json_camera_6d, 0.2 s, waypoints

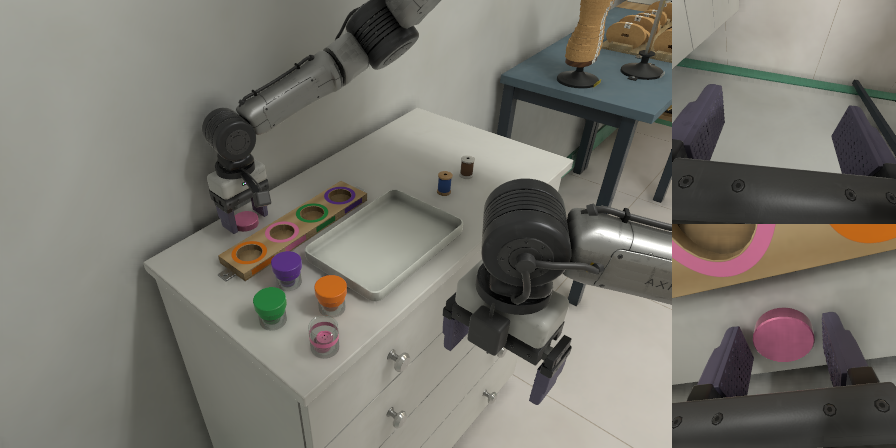R -173 -16 1020, 5 79 61, -72 45 -53, 61. L 176 144 582, 5 79 61, 72 39 -57, 94. Base. Camera 618, -5 -79 -61
{"right": {"position": [-0.173, -0.016, 1.020], "rotation": [0.696, 0.410, -0.589, -0.716, 0.455, -0.530], "gripper": 0.061}, "left": {"position": [0.176, 0.144, 0.582], "rotation": [0.694, -0.464, 0.551, 0.718, 0.393, -0.574], "gripper": 0.094}, "base": [0.000, 0.000, 0.000]}

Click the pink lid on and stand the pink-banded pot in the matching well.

{"right": {"position": [-0.173, -0.011, 1.024], "rotation": [0.696, 0.411, -0.589, -0.716, 0.453, -0.530], "gripper": 0.061}, "left": {"position": [0.175, 0.144, 0.582], "rotation": [0.694, -0.464, 0.550, 0.718, 0.394, -0.574], "gripper": 0.094}, "base": [0.000, 0.000, 0.000]}
